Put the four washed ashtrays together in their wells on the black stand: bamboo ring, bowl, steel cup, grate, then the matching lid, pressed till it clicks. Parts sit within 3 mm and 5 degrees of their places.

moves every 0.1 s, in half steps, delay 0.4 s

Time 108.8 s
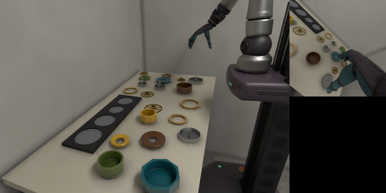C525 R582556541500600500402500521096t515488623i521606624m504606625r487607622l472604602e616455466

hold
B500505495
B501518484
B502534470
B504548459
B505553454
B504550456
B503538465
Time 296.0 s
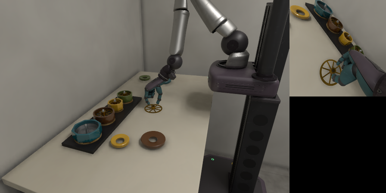C525 R505614472500600500400500496019t515523624i515571625m506544574r490540566l479539560e548481507

hold
Rt501504500i500496500
hold
Rt500504500
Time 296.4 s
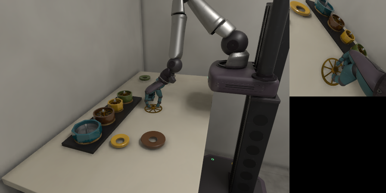C525 R505617472500600500400500496019t515523624i515571625m506544574r490540566l479539560e545485508

Rt500503500i500496500
R502498501t500503500
Rt500503500i500496500
Rt500503500i500496500
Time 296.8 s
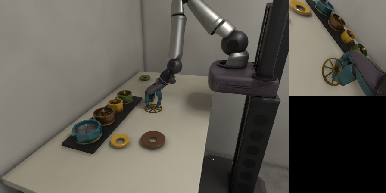C525 R505618471500600500400500496014t515526624i515568625m507544574r490540566l479539560e545485508

Rt500503500i500496500
Rt500499500i499500500
Rt500504499i501495499m500500499r500500499l500500499
Rt501510497i502490497m500500497r500500497l500500497
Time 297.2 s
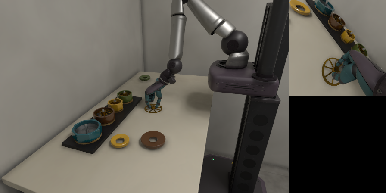C525 R505618472500600500400500496009t515530624i515563626m507544574r490540566l479539560e545485508

Rt501513496i502486495
Ri502488496m500500497r500500497l501500497
R502488500t501514496i502487496m500500497r500500497l501501498
R502478500i502488496m500500497l501501498
R502464500m500500497r500500497l500500498
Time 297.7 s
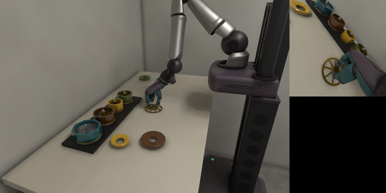C525 R505618472500600500400500496007t515531624i516561625m507544571r490540563l479539557e545485508

R502458501m500500497l500500498
R500464502m500500497r500500497l500500498
hold
Rm500500497r500501498l500501498
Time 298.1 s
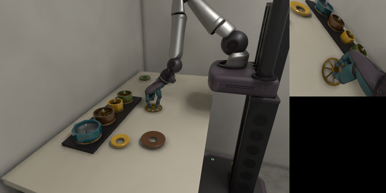C525 R505614471500600500400500496006t515531624i516561625m507544568r490540560l479540554e547483507

hold
hold
R489474490t502513496m500501499r499501499l500501499
R473452476
